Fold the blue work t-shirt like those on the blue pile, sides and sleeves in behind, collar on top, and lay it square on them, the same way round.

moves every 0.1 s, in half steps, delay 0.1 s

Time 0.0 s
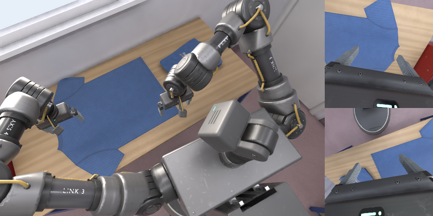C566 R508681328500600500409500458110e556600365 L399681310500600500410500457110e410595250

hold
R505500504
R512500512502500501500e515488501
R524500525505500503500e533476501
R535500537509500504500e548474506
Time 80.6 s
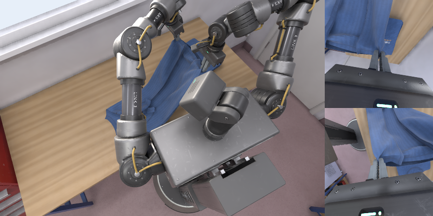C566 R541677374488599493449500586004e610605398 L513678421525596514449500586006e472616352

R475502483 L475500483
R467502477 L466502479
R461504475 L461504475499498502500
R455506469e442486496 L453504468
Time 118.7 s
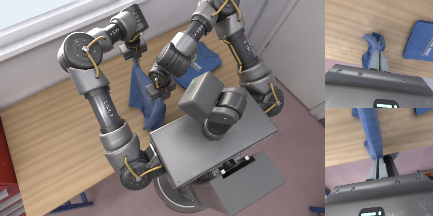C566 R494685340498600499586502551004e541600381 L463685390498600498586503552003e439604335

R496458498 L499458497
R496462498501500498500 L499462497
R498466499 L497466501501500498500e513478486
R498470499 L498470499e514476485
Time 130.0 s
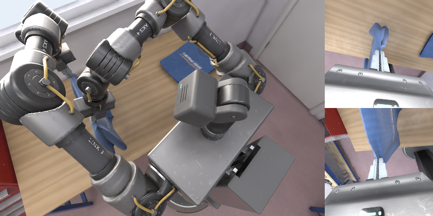C566 R434656304467592480578538549003e500590364 L404656353500600500585500553003e430584293

R489498495
R493500497498502504500 L496498500500502500500
R496500498
hold
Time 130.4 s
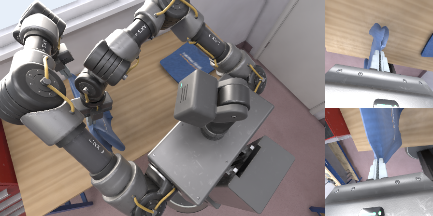C566 R433656304465591479578540547003e499590364 L402656353500600500586500552003e431584293

R500498500
hold
hold
hold
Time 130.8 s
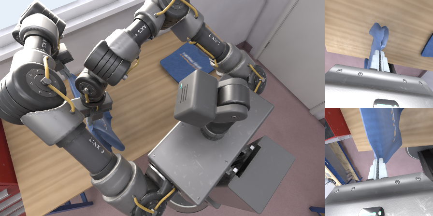C566 R433656304465591479578541547003e499590364 L403656353500600500586500552003e431584293

hold
hold
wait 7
R502502501 L502504501
R502506501 L502508501
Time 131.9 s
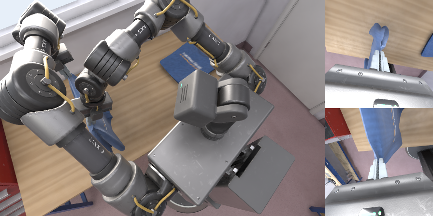C566 R433656304465591479578541547003e499590364 L402656353500600500586500552003e431584293

R502512501 L502512501
R504516502 L504514502
R505522503 L505520503
R507526503501500498500 L507524503
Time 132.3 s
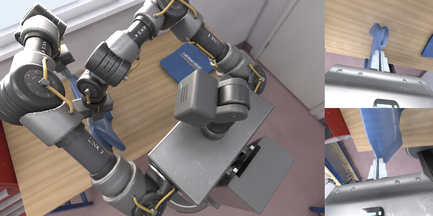C566 R433658304465591479578541547003e499591365 L403658354500600500586500552003e429585293

R509530504e497508507 L511530505
R513534506 L513532506502502501500
R516536508501502498500 L516534508
R519536511 L519536511
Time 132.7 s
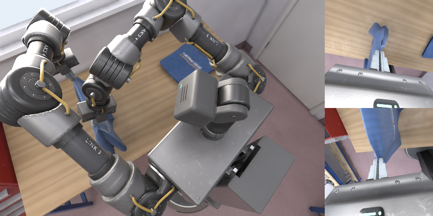C566 R435664305466592480578540548003e497594367 L405665355500600500586500551003e426588293

R524536514502500496500 L524538514501500498500
R531538519502500496500 L531538519502500496500
R540540524503500495500 L538538523502500496500
R543540525503500495500 L543540525502500496500
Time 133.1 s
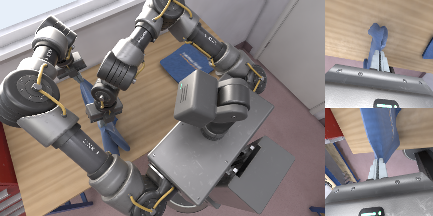C566 R440672308468593481580537548003e497598372 L410672358501600501586499551003e424592295

R547542527503500495500 L547542527502500496500
R547542527503500493500 L547544527504500495500
R545544526503500493500 L547542527505500494500
R543544525503500493500 L543542525505500494500
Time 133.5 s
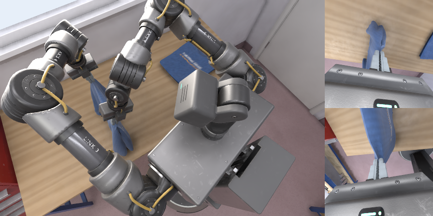C566 R448679312471594483581534548003e498600376 L418679362503600502586496551003e423596298

R543544525504500491500 L543544525503500495500
R545544526504500491500e503512517 L544544528503500493500
R545544526506500492500 L545544526503500493500
R545544526505500494500 L545542526505500494500
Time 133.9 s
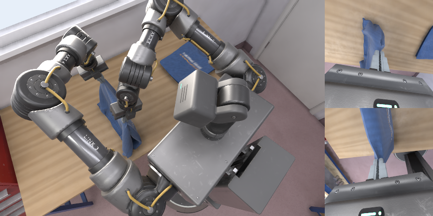C566 R457689318477596486583527549003e498604381 L427689368508600505585491551003e422603303

R543542525503500493500 L543542525504500495500
R545544526503500493500 L543544525504500495500
R545544526504500491500 L545544526503500493500
R545544526504500491500 L544542528505500494500
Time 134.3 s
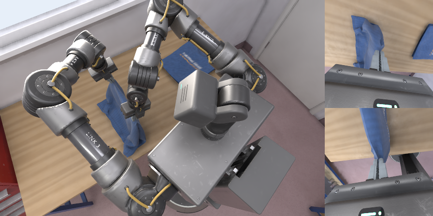C566 R464696322480597488583523550003e498607385 L435697372511599507585487551003e422608307

R543544525506500492500 L543544525505500494500
R543544525505500494500 L543544525505500494500
R543544525505500494500 L543544525503500493500
R543544525503500493500 L541544525503500493500
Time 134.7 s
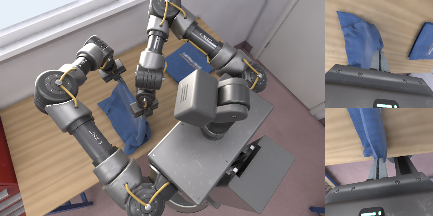C566 R474706328486599491584517551003e498613388 L444706378516598510584481550003e423618313

R543546525503500493500 L543546525503500493500
R543546525503500495500 L542546527505500494500
R541546525503500495500e499530515 L541546525505500494500e515536523
R541546525 L541546525505500494500
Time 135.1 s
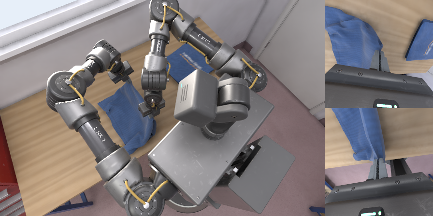C566 R482715333490599493585512551003e497620392 L452715383521597512583476550003e426626317

R541546525502500496500 L540546524505500494500
R541548525503500495500 L541548525505500494500
R541548525504500495500 L541548526505500494500
R541548525504500495500 L541548525503500493500
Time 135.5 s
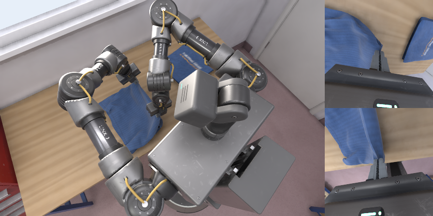C566 R489723337492600494585510551003e497626395 L459723387524596515582472549003e428632320

R543546525504500495500 L541546525504500491500
R541544525503502495500 L543544525506500492500
R544544524 L543546525505500494500
R543544525502500496500 L543544525505500494500
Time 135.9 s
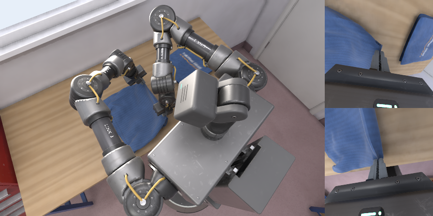C566 R498734343495600497586506551003e498637399 L469734393530594518581465548003e433643325

R545542526502500496500 L543542525505500494500
R543542525502500496500 L543540525505500494500
R541538525504500497500e512540517 L541538525505500494500
R540536524e514538518 L540536524503500493500
